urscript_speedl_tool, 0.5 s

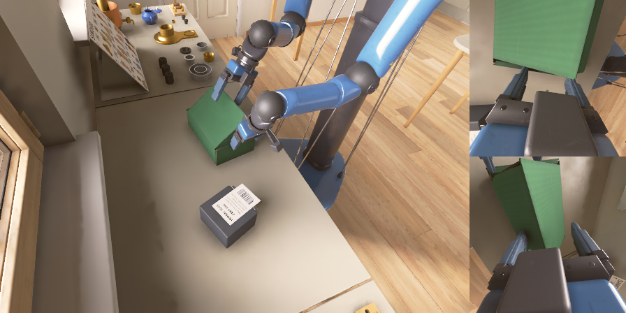R 2 545 713, -42 87 -25, -75 -49 -44, 90. L 65 625 597, -20 92 33, 86 0 51, 76. Base. Camera 710, 4 76 64, 100 -5 0

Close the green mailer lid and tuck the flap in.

speedl(in_tool([-0.001, -0.040, 0.016, 0.00, -0.01, -0.01]), a=5) # right
rq_move(118) # right
speedl(in_tool([0.000, 0.000, 0.000, 0.00, 0.00, 0.00]), a=5) # left
rq_move(48) # left
set_base([0.000, 0.000, 0.000])
